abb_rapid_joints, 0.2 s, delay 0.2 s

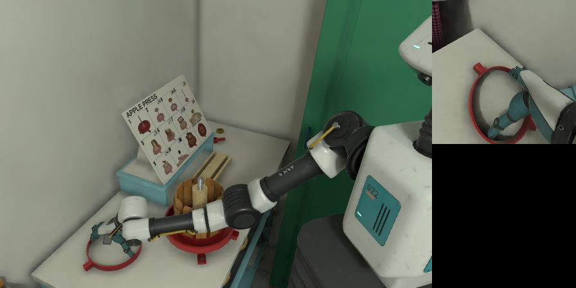R joints 38 14 42 -11 -52 38, 604 -440 850, -4 3 -100, 77 -64 -5, 96, tips 15 -24 116, 21 126 110, 4 125 111, -12 125 108, -30 122 87. Torso joints 453. Base. Camera 503 320 1727, -25 -80 -55, -96 27 3
MoveAbsJ [38.2,13.7,42.0,-10.6,-52.2,38.3], vmax, fine, tool0;
g_MoveTo 96.0;
Set_thumb [15.0,-23.6,115.7];
Set_index [21.0,126.2,109.7];
Set_middle [4.1,125.5,110.8];
Set_ring [-11.9,124.9,108.1];
Set_little [-30.0,122.0,87.2];
Set_torso [452.5];
Set_base [0.0,0.0,0.0];

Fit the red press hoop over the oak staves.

MoveAbsJ [38.7,13.7,41.0,-10.5,-51.9,38.1], vmax, fine, tool0;
Set_thumb [18.4,-54.5,83.8];
Set_index [21.9,135.6,101.7];
Set_middle [4.2,138.5,102.5];
Set_ring [-13.9,140.8,96.5];
Set_little [-30.8,125.2,83.1];
Set_base [0.1,0.0,0.0];
